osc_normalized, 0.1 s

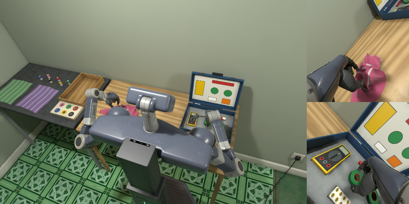R 484 -188 38, 0 0 -100, 97 26 0, 29, tips 14 17 124, 15 76 125, 6 45 63, -10 43 55, -22 42 51. L 348 450 152, 0 0 -100, -94 34 0, 16, tips 15 -25 124, 15 -69 126, 7 -44 74, -10 -41 66, -21 -39 60. Base. Camera -428 -274 1250, 59 32 -74, 37 -92 -10

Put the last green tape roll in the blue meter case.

[0.000, 0.000, 0.000, 0.000, 0.000, 0.000, 0.72, 0.000, -0.009, 0.003, 0.000, 0.008, 0.004, 0.000, 0.000, 0.000, 0.000, 0.000, 0.000, 0.000, 0.000, 0.000, 0.000, 0.000, 0.000, 0.000, 0.000, 0.000, 0.65, 0.000, 0.000, 0.000, 0.000, 0.000, 0.000, 0.000, 0.000, 0.000, 0.000, 0.000, 0.000, 0.000, 0.000, 0.000, 0.000, 0.000, 0.000]
